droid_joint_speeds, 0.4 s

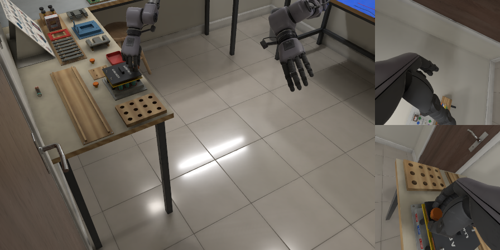R joints -36 21 104 20 -30 -3, 255 -365 900, 0 -1 -100, 99 13 0, 28, tips 15 26 124, 22 68 125, 5 68 125, -11 40 65, -27 38 59. L joints -10 20 122 159 57 -169, 480 333 1119, 34 53 -78, -92 2 -39, 96, tips 15 12 123, 26 -105 124, 5 -106 125, -16 -106 122, -40 -102 103. Torso joints 698. Base. Camera 1427 305 1778, -68 -25 -69, -32 95 -2

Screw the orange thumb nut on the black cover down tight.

[0.32, 0.54, -0.18, 1.85, -0.81, -2.50, 0.72, 0.000, 0.000, 0.000, 0.000, 0.000, 0.000, 0.000, 0.000, 0.000, 0.000, 0.000, 0.000, 0.000, 0.000, 0.000, 0.00, 0.01, 0.00, 0.00, 0.00, 0.00, 0.00, 0.000, 0.000, 0.000, 0.000, 0.000, 0.000, 0.000, 0.000, 0.000, 0.000, 0.000, 0.000, 0.000, 0.000, 0.000, 0.000, 0.000, 0.000, 0.000]
